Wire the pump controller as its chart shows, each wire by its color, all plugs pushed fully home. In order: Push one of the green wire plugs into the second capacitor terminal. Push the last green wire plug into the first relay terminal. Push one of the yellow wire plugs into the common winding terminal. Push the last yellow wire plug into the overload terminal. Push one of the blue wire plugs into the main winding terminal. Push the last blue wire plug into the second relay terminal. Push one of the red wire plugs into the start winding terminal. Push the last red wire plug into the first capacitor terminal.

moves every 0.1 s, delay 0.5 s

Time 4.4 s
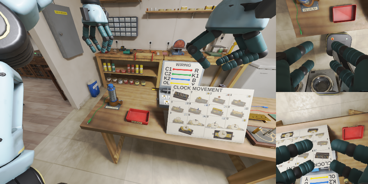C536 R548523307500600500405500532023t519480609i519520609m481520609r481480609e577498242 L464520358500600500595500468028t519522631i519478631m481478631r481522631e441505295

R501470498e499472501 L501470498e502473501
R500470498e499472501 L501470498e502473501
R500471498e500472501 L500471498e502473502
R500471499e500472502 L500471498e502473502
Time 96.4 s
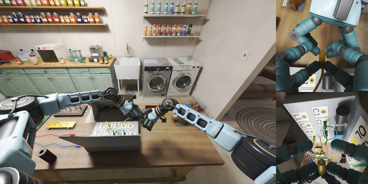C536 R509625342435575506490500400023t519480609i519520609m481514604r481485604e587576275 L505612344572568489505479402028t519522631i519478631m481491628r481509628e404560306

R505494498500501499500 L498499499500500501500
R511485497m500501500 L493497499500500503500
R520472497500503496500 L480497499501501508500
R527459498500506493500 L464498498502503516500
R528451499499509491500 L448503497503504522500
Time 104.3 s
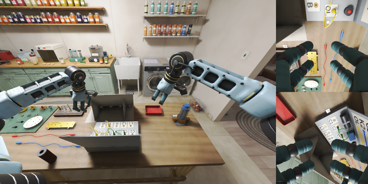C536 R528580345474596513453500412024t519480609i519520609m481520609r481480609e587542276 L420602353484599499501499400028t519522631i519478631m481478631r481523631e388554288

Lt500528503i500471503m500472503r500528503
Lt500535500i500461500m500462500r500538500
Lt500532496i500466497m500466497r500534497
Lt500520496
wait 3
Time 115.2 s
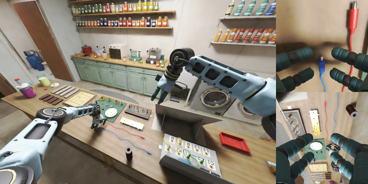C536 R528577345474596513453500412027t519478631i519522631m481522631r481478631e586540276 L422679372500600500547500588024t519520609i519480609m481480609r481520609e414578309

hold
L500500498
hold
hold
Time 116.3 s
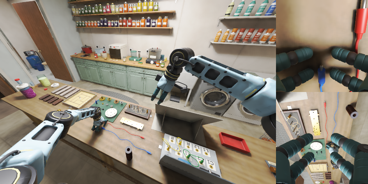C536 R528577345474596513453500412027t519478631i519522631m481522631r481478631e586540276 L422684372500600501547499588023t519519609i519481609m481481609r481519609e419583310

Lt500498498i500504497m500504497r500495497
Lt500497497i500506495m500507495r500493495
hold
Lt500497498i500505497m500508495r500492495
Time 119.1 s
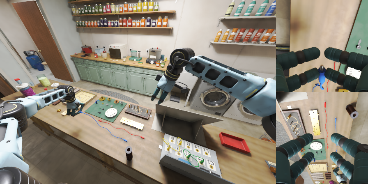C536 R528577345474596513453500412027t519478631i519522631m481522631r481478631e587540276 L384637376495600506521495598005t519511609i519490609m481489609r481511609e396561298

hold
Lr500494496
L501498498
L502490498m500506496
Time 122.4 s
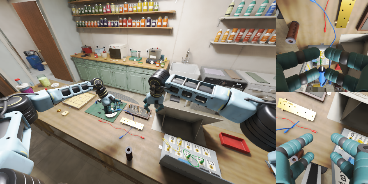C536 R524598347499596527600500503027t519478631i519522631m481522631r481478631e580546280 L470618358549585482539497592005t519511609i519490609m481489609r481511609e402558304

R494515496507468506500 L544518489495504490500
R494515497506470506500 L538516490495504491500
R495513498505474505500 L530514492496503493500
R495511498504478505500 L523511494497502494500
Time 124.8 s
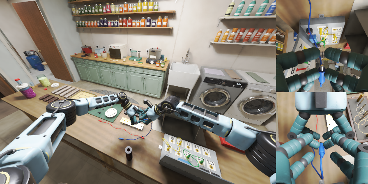C536 R512620348450581532551497586027t519478631i519522631m481522631r481478631e592568274 L510634349566564462550499586005t519511609i519490609m481489609r481511609e425573316

Lr500490493
Rm500491497r500509497
Rm500491497r500509497
Rm500492497r500508497
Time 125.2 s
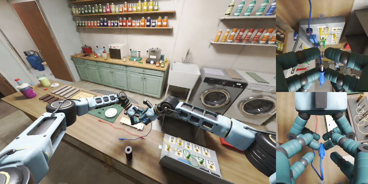C536 R512620348451581533552497586027t519478631i519522631m481522631r481478631e592569274 L510634349566564462550499586005t519511609i519490609m481489609r481511609e425573316

Rm500492497r500508497
Rm500492496r500508496
hold
hold
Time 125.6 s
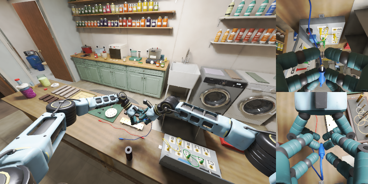C536 R512620348451581533552497586027t519478631i519522631m481513629r481487629e592569274 L510634349566564462550499586005t519511609i519490609m481490609r481511609e425573316

Lt500509500i500490500m500499495r500500494
Lm500497495r500502494
Lt500508500m500496496r500504495
Lm500496498r500504497
Lm500494502r500506501
Lm500495504r500506504
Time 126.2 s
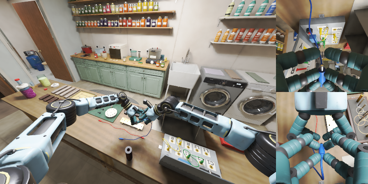C536 R512620348451581533552497586027t519478631i519522631m481509628r481491628e592569274 L510634349566564462550499586005t519511609i519490609m481489609r481511609e425573316

Lm500496504r500505505
hold
hold
hold
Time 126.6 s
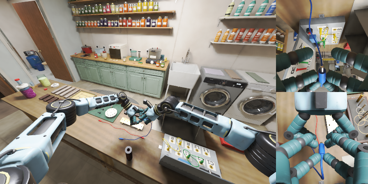C536 R512620348451581533552497586027t519478631i519522631m481509628r481491628e592569274 L510634349566564462550499586023t519520609i519480609m481485605r481514604e425573316

L496498500500499501500m500499500
L488494503501498503500
L474495505504496508500
L460501505508493515500e475479494
L451513502510491521500
L449523498510489523500
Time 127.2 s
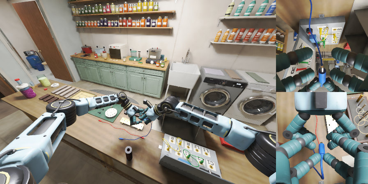C536 R512620348451581533552497586027t519478631i519522631m481509628r481491628e592569274 L510634349566564462550499586024t519520609i519480609m481481609r481520609e425573316

L451531494509489523500
L454536491509490523500
L458539490508490523500
L460541489507490523500
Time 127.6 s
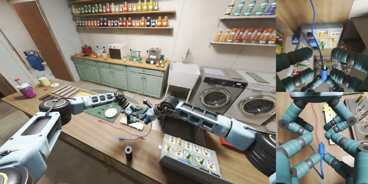C536 R512620348450581533552497586027t519478631i519522631m481509628r481491628e592569274 L503633351563571467547499588024t519520609i519480609m481480609r481520609e419569314

L462544489506490523500
L465546489505490524500
L470545490505491522500e515505509
L476542491504492520500
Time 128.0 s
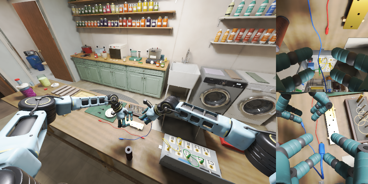C536 R512620348451581533552497586027t519478631i519522631m481509628r481491628e592569274 L485643351545588484535500594024t519520609i519480609m481480609r481520609e411564310

L483536494503494516500e517514508
L490528496502496510500e513516505
L495519497501498505500e508514502
L498509498501499502500
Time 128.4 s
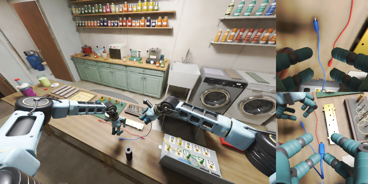C536 R512620348451581533552497586027t519478631i519522631m481509628r481491628e592569274 L471658348521598495524500597024t519520609i519480609m481480609r481520609e409564310

hold
hold
hold
L501507499500499500500
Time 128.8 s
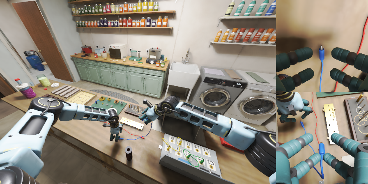C536 R512620348451581533552497586027t519478631i519522631m481509628r481491628e592569274 L464671346502600499516500599024t519520609i519480609m481480609r481520609e414567312

L500515499500497501500
L500522499
L500523499
L500519498
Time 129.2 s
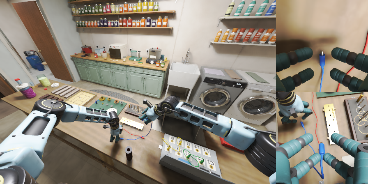C536 R512620348451581533552497586027t519478631i519522631m481509628r481491628e592569274 L463674346500600500515500599024t519520609i519480609m481480609r481520609e415569312

L500513499
L501507498
L501504499
hold
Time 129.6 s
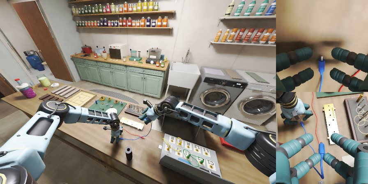C536 R512620348451581533552497586027t519478631i519522631m481509628r481491628e592569274 L463679346499600500512500599024t519520609i519480609m481480609r481520609e417572313

hold
R501500499
hold
hold
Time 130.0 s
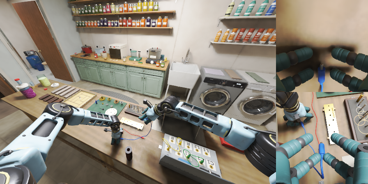C536 R512620348451581533552497586027t519478631i519522631m481509628r481491628e592569274 L463684346499600500512500599024t519520609i519480609m481480609r481520609e420575313

hold
Lt500495500i500505500m500510500r500495500
hold
Lt500495500m500505500
Lt500495500i500505500m500504500r500495500
Lt500495500i500505500r500496500
Li500505500r500496500
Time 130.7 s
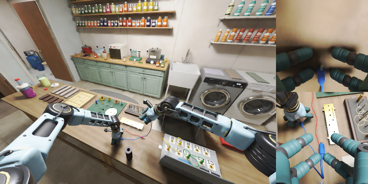C536 R512620349451581533552497586027t519478631i519522631m481509628r481491628e592569275 L463684347499600500512500599024t519520609i519480609m481480609r481520609e420575313

L500500498t500500499i500501499m500502499r500499499
Lt500499498i500503497m500505497r500496497
Lt500498497i500505495m500507495r500494495
Lm500507495
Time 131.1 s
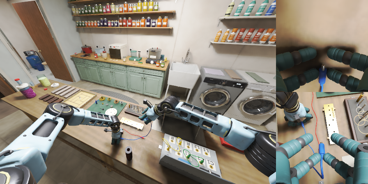C536 R512620348451581533552497586027t519478631i519522631m481509628r481491628e592569275 L463684347499600500512500599011t519513609i519486609m481488609r481514609e420575313

Lt500497499i500505498m500508496r500492496
Li500502499m500507496
Li500501500
hold
L501498499500500499500t500502503i500496505m500499501r500498501
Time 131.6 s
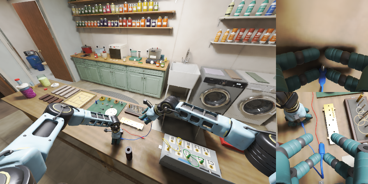C536 R512620349451581533552497586027t519478631i519522631m481509628r481491628e592569275 L463685346499600500512500599004t519511607i519490607m481490608r481513608e420575313

R503500498499500499500 L502489499500501498500
R507502497498500496500 L506477500500502496500m500499501r500497501
R519507495494498491500 L519465500498506489500t500501501r500496500
R533513493491497485500 L533459501497510482500m500501500
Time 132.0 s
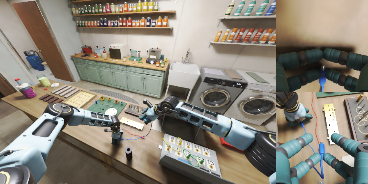C536 R512620349451581533552497586027t519478631i519522631m481509628r481491628e592569275 L463685346499600500512500599000t519508606i519494605m481490608r481512608e420575313

R546518490488496481500 L546462500495513477500m500502499
R555521489488496479500 L554468501495513475500m500503499r500497498
R559524488488496478500 L558476500494513475500r500497498
R560526488488497479500 L559482499493513476500m500504498
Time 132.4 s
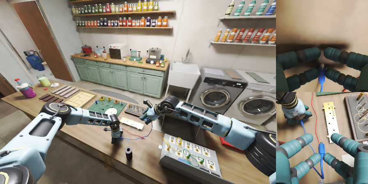C536 R514620348453582531551497586027t519478631i519522631m481509628r481491628e592568274 L464680346503600500514500599003t519510609i519490609m481488610r481512610e418574313

R559530488489497479500 L559486498492513477500r500497497
R556534488489497479500 L557489498491512478500
R551540488490497480500 L553491497491511479500m500505497r500496497
R545545489490497481500 L547492497491511480500r500496497
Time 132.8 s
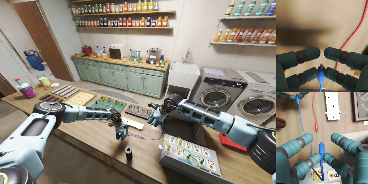C536 R529627345470594518547498588027t519478631i519522631m481509628r481491628e592566275 L480668347527596492527500596004t519510609i519490609m481487610r481511611e415571312

R534547491492497484500 L536494497493509483500r500496497
R523545494494497487500 L525495497494507486500m500505497
R513537496497498491500 L514497498
R506527497 L506498498498502496500m500505496r500496496
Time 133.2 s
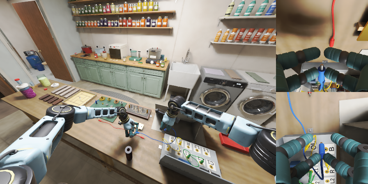C536 R549638341493600504543499590027t519478631i519522631m481509628r481491628e593566274 L500663346548585477542501591004t519510609i519490609m481488610r481511610e422578313

R502516497500500498500 L502499498m500506496
hold
hold
Lr500495497
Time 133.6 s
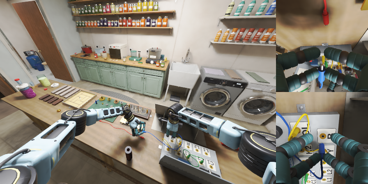C536 R560653338510599495540501592027t519478631i519522631m481509628r481491628e587571276 L512661345560572464551500586004t519510609i519490609m481488610r481511610e432585314

Lm500506496
hold
hold
Lr500494496
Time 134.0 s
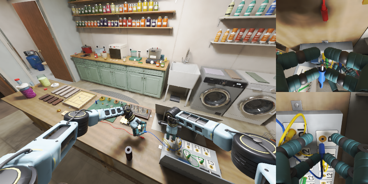C536 R561659338513599494540500592027t519478631i519522631m481509628r481491628e584575277 L513661345561570463552500585004t519510609i519490609m481489610r481511609e435587313

L499499498
hold
Lr500493496
Lm500506495
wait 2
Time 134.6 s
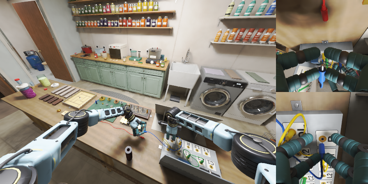C536 R561659338513599494540500592027t519478631i519522631m481509628r481491628e584575277 L513661345561570463552500585004t519510609i519490609m481489609r481511609e435587313

hold
Lr500493496
R500501499500500499500
R501506499500500496500
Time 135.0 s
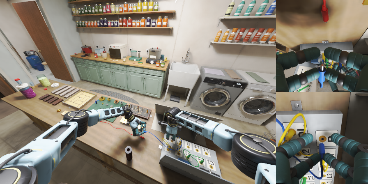C536 R561659338513599494540500592027t519478631i519522631m481509628r481491628e584575277 L513661345561570463552500585004t519510609i519490609m481489609r481511609e435587313

R501510499500500494500 L500499499
R500512499 Lr500493496
R500510499 Lm500507496
R500508498
R501505498501500500500 Lr500492496
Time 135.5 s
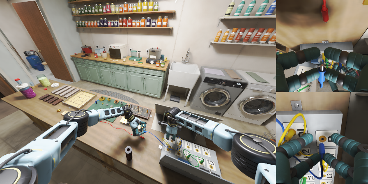C536 R561659338513599494540500592027t519478631i519522631m481509628r481491628e584575277 L513661345561570463552500585004t519510609i519490609m481489609r481511609e435587313

hold
hold
Lr500493495
hold
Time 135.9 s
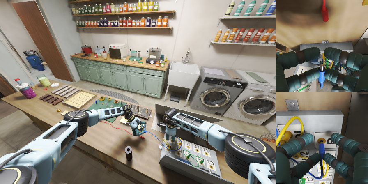C536 R561663338518598494540498592027t519478631i519522631m481509628r481491628e580577278 L513661345561570463552500585004t519510609i519490609m481489609r481511609e435587313

Lm500508495
hold
R500503499 Lr500493494
R500505499
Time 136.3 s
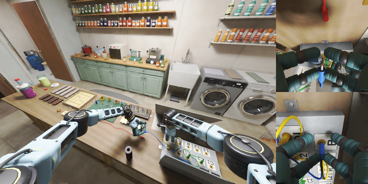C536 R562664338518598494540498592027t519478631i519522631m481509627r481491628e580577278 L513661345561570463552500585004t519510609i519490609m481489610r481510610e435587314

R500508498
R500509498 Lm500508494
R500511498
R501512499
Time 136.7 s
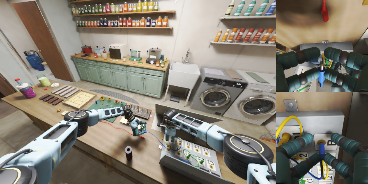C536 R562664338518598494540498592027t519478631i519522631m481509627r481491628e580577278 L513661345561570463552500585004t519510609i519490609m481489610r481510610e435587314

R502513498r500506498 Lm500508494
R502513498
R502511499r500507498 Lm500509494
R501511499
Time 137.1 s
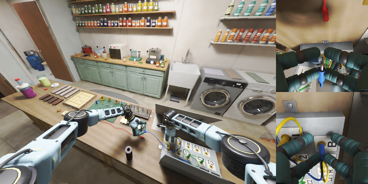C536 R562666339519598494540497592027t519478631i519522631m481509627r481491627e579578278 L513661345561570463552500585004t519510609i519490609m481489609r481511609e435587314

R501508499
R501504499 Lr500492494
R501501499
R501499499
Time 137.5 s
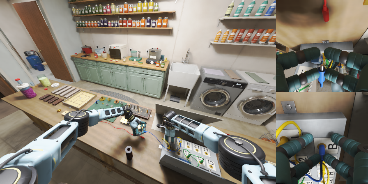C536 R562667339519598494540497592027t519478631i519522631m481509626r481491626e577580279 L513661346561570463552500585004t519510609i519490609m481489609r481511609e436587314

hold
R501500498
R501500498
hold
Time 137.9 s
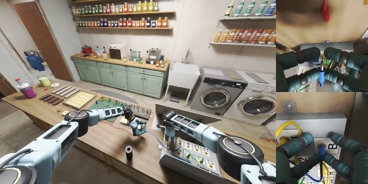C536 R562667339520598494540497592027t519478631i519522631m481509626r481491626e577580279 L513661346561570463552500585004t519510609i519490609m481489609r481511609e436587315

hold
Rm500515505r500485505
Rm500518505r500482505
Rm500520505r500480505
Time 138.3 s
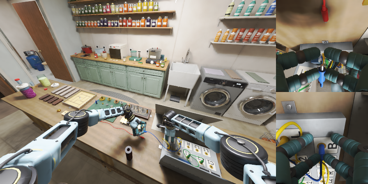C536 R561667339519598494540498592027t519478631i519522631m481509627r481491627e578579278 L513661345561570463552500585004t519510609i519490609m481489609r481511609e435587314

R501498499m500508502r500491502 Lr500491494
R500488498m500500499r500500499
R498476498501500502500m500496499r500504499
R493460498502501506500r500504499
R488448498504502511500
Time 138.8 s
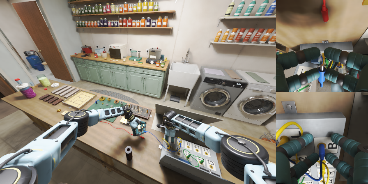C536 R562667338518598494540498592027t519478631i519522631m481517630r481483630e578579278 L513661345561570463552500585004t519510609i519490609m481489609r481511609e435587314

R478444497507503517500e534471492
R468447497509504522500
R456456496511504526500
R448467496512505529500
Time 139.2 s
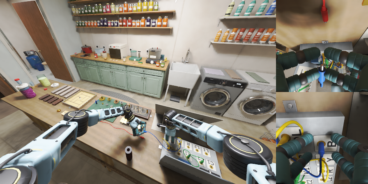C536 R561664338518598495540498592027t519478631i519522631m481524631r481475631e580577277 L513661345561570463552500585004t519510609i519490609m481489609r481511609e435587313

R441480497513505530500
R439490498514505531500
R443500501514504529500
R451506503512504525500 Lr500491493
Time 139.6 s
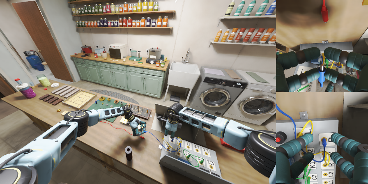C536 R554647338502600502543497590027t519478631i519522631m481523631r481477631e592568275 L512661345561570463552500585004t519510609i519490609m481489609r481511609e435587313

R464510504509503518500
R475511504505502511500
R486508503503501505500
hold
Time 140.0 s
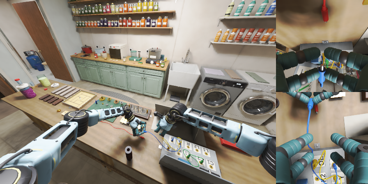C536 R535638339470594518548499588027t519478631i519522631m481523631r481477631e598569270 L512661345561570463552500585004t519510609i519490609m481489609r481511609e435587314

Lm500509495
hold
hold
Lr500490493
